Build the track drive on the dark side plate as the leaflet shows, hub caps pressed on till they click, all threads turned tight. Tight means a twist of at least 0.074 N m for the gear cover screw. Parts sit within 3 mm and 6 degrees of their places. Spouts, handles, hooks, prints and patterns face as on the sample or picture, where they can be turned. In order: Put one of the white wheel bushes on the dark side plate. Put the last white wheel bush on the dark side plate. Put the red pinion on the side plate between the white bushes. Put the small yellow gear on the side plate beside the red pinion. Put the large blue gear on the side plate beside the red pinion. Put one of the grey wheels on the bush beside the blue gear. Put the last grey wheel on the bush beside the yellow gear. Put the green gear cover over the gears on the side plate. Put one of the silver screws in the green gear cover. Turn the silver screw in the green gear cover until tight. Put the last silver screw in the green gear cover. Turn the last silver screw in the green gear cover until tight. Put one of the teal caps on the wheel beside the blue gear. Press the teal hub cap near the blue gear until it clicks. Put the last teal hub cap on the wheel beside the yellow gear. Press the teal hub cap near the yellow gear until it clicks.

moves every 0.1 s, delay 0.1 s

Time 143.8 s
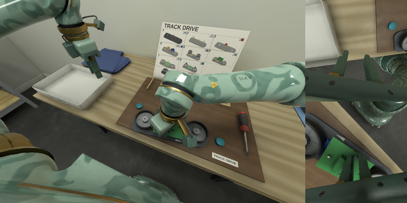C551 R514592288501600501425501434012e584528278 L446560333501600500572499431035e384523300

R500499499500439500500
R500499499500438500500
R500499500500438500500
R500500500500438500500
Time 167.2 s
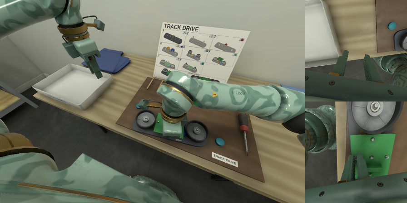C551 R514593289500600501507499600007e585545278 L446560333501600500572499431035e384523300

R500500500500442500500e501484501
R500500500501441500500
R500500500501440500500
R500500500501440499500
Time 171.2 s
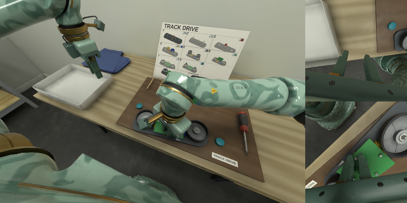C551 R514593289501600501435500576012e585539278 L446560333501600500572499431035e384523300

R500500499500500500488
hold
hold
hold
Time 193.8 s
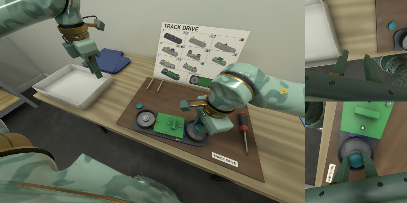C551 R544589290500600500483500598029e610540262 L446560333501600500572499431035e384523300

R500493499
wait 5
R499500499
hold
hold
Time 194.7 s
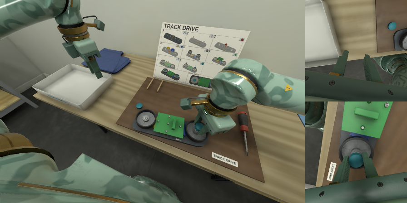C551 R543587290500600500483500598029e610539262 L446560333501600500572499431035e384523300

R500500500
hold
R500503500
R500508499
R500511499
R500508500
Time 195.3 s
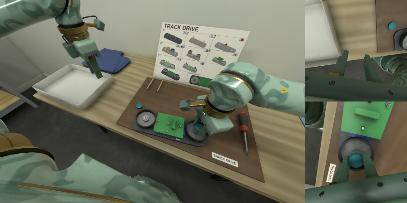C551 R543590290500600500483500598029e610540262 L446560333501600500572499431035e384523300

R500505500
R500505499
R500505499500500500511
hold
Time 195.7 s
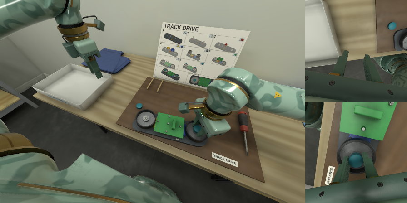C551 R543593290500600500483500598029e610541262 L446560333501600500572499431035e384523300

hold
hold
R500495500
R500488500
R500486500500500500460
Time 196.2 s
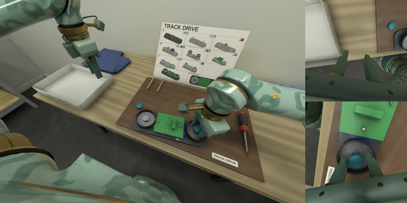C551 R543592290500600500483500598040e610542262 L446560333501600500572499431035e384523300

hold
hold
R500500499
hold
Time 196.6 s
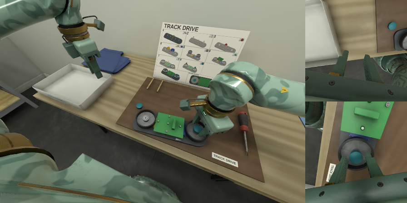C551 R543589290500600500483500598040e610540262 L446560333501600500572499431035e384523300

hold
R500500500
R500502500
R500505500
R500510499
R500514499
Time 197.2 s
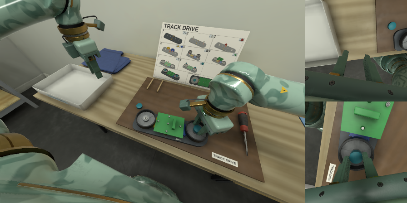C551 R544589291500600501483500598028e610540263 L446560333501600500572499431035e384524300

R500518499
R500518500
hold
R500508499
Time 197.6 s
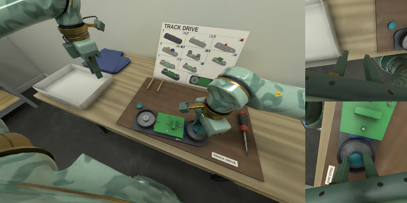C551 R544592291500600501483499598029e610541263 L446560333501600500572499431035e384524300

R500501499
R500496499
R500491499
R500489499500500500511
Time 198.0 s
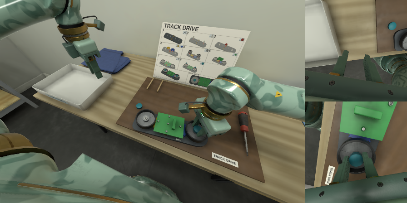C551 R543592290500600500483500598029e610541262 L446560333501600499572499431035e384523300

R500492500
hold
hold
R500503499
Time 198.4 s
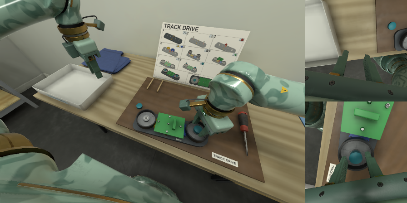C551 R543589290501600500483500598040e610539263 L446560333501600500572499431035e384523300

R500508499
R500510499
R500508500
R500505500
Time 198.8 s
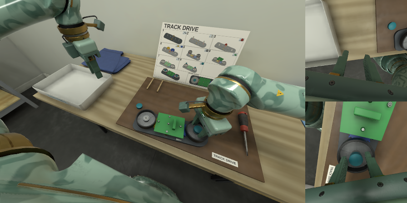C551 R543592290500600500483500598040e610541262 L446560333501600500572499431035e384523300

hold
hold
R500500499500500500460
hold
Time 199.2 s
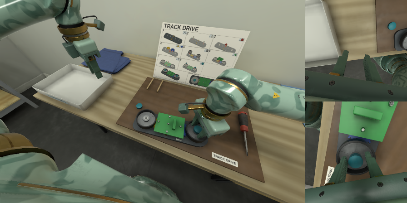C551 R543593290500600500483500598040e610542262 L446560333501600500572499431035e384523300

hold
hold
R500499500
R500498500
R500497500
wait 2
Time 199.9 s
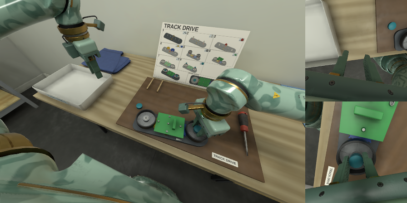C551 R543593290500600500483500598029e610542262 L446560333501600500572499431035e384523300

hold
R500499499
R500500499501500501510
hold
R500500499500500500500
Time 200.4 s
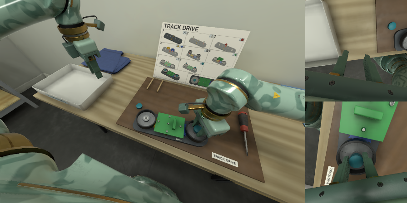C551 R544593290500600501483499598036e610542262 L446560333501600500572499431035e384523300

hold
R500498500 L501501500500499500509
R500489500 L507506498501498500500
R501478499 L515512496501496500500
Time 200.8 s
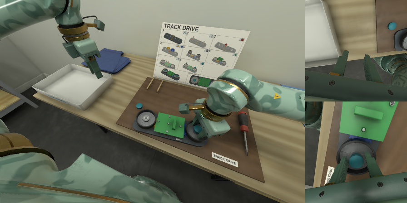C551 R544593290500600501483499598039e610542262 L447560333501600500572499431037e384523300

R507463497 L525522494500493500500
R517452494 L535530492500491500500
R532452490 L542537491500491499500
R545458486 L545540490500491499500
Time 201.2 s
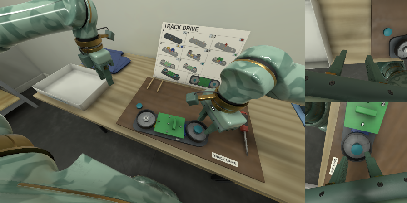C551 R547579289500600501483499598039e612533260 L456569331500600500578500438044e389524305

R554468483 L546542490500490499500
R560476482 L544541490500490499500
R563483481 L538537491501490499500
R564487480 L529531493501491499500
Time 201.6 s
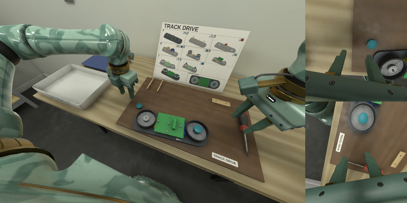C551 R567565283499600501483499598039e625525241 L475586327500600499586499449044e403527317

R564491480 L519523495500493499500
R563494481 L512515497500494499500
R556497483 L506507499
R548498485 L501502500
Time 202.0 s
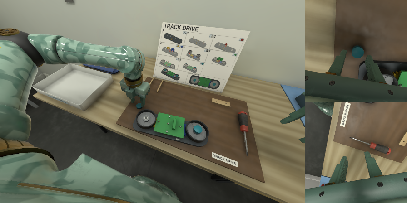C551 R593560275499600501482499598039e632525216 L484596325501600499591499459044e412531322

R535499489 L499500500
R522500493
R511501497
R504501498500500499500
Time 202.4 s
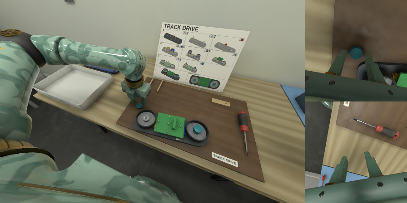C551 R608560270499600501483499598039e633526205 L484597325501600500592499460044e412531322

R501500499
hold
hold
L500502499
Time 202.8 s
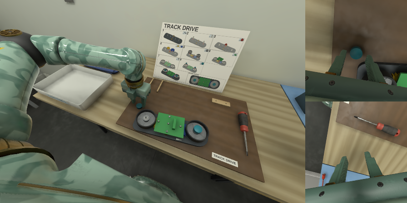C551 R610560270500600501483499598039e633526205 L484597325501600500592499460044e412531322

L500505499
L500508499
L500509500
L500508500
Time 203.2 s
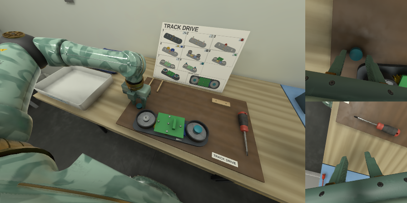C551 R610560270500600501483499598039e633526205 L484599324501600500592499460044e412532322

L499506500
hold
L500501500
hold
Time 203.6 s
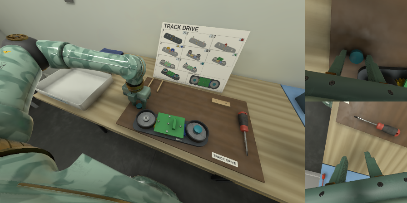C551 R610560270500600501483499598039e633526205 L484601325501600500592499460044e412534322

L500500499500500500460
L500499499500500500460
L500499499500500500460
L500499500500500500490
L500500500500500500490
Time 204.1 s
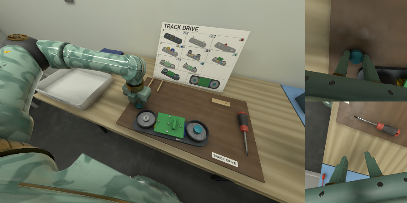C551 R610560270500600501483499598039e633526205 L484601325501600500592499460029e412534322

L499500500500500500490
hold
hold
L500499499
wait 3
L500491499
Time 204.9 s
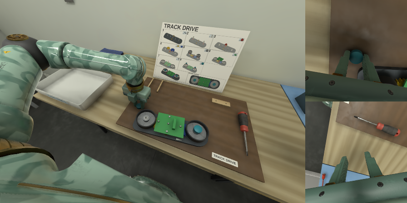C551 R610560270500600501483499598039e633526205 L484601325501600499592499460029e412534322

L501481498
L503468493
L506462485
L512467471
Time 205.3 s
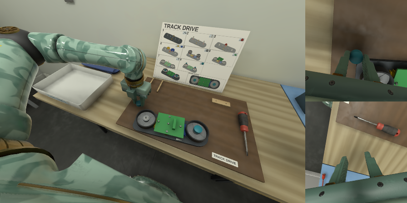C551 R610560270500600501483499598039e633526205 L485592323501600500592499460029e412530322

L517478459
L518492458
L515501465
L510507476
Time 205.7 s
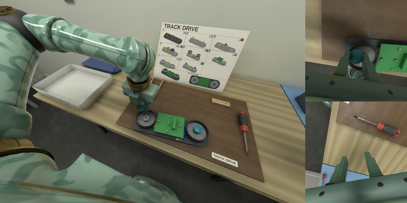C551 R610560270500600501483499598039e633526205 L491585307500600500592500460029e419521323

L505508487
L502506494
hold
hold
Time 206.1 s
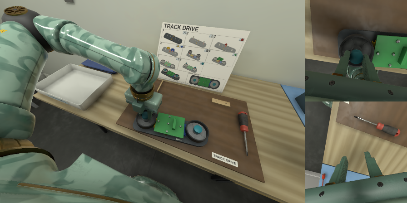C551 R610560270500600501483499598039e633526205 L493588302500600499592499460029e425521325

hold
L500502500
L500505500
L500506500
L500505500
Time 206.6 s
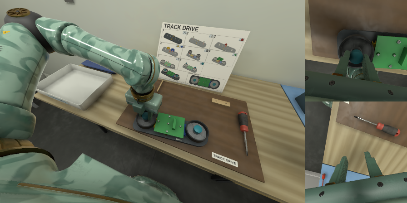C551 R610560270500600501483499598039e633526205 L493589302500600499592499460029e425522325

L500505500
L500505499
L500507499
L500508500
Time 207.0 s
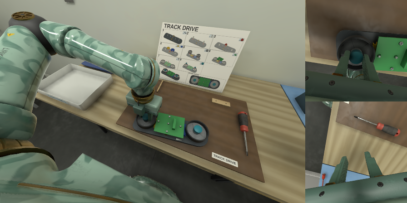C551 R610560270500600501483499598039e633526205 L494591303501600500592499460029e425524325

L500512500499500500500
L499515500
L499514499
L499511499
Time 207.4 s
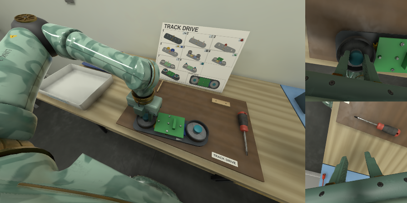C551 R610560270500600501483499598039e633526205 L494593303501600499592499460029e425525326

L499504499
L499499499
L500494500e499500500
L500491500
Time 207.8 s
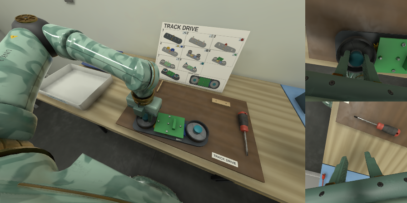C551 R610560270500600501483499598039e633526204 L493593302501600499592499460029e425525325

L500493499
hold
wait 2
L499498500
L499496500
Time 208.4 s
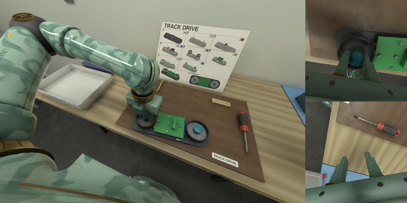C551 R610560270500600501483499598039e633526205 L494590302501600499592499460029e425524325

hold
hold
hold
L500496500
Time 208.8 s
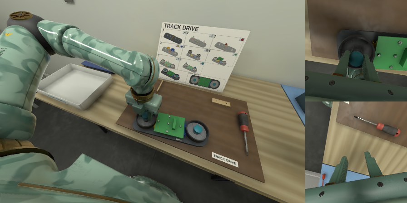C551 R610560270500600501483499598039e633526205 L493590302501600499592499460029e425523325

L500492500
hold
L500497499500500501500
hold
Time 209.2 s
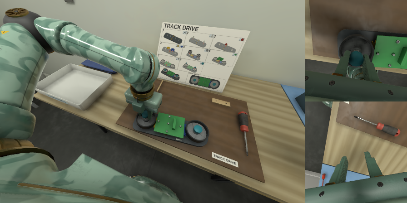C551 R610560270500600501483499598039e633526205 L493588302501600499592499460029e425522325

hold
L500507500
L500513500
L500512500500500499500
